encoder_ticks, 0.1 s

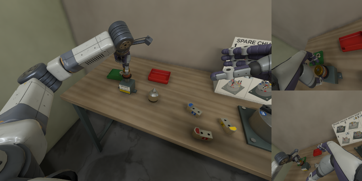R joints 75 42 -33 141 -118 85 -58, 421 -43 1183, 21 89 -42, 97 -22 1, 96, tips 15 -12 123, 21 106 124, 4 106 125, -13 107 122, -28 104 102. L joints 76 51 -58 105 49 -104 71, 591 300 984, 1 0 -100, -85 -53 0, 49, tips 14 -15 124, 24 -79 125, 3 -78 125, -10 -40 64, -22 -39 57. Torso joints 601. Camera 126 34 1318, 67 31 -68, 42 -91 0
2901,2526,1673,3657,703,3010,1389,96,15,-12,123,21,106,124,4,106,125,-13,107,122,-28,104,102,2917,2625,1384,3247,2601,866,2861,49,14,-15,124,24,-79,125,3,-78,125,-10,-40,64,-22,-39,57,601

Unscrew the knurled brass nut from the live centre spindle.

2901,2526,1673,3657,703,3010,1389,96,15,-12,123,21,106,124,4,106,125,-13,107,122,-28,104,102,2918,2623,1384,3234,2599,874,2851,55,15,-12,124,24,-81,125,6,-81,125,-10,-40,66,-21,-39,58,601
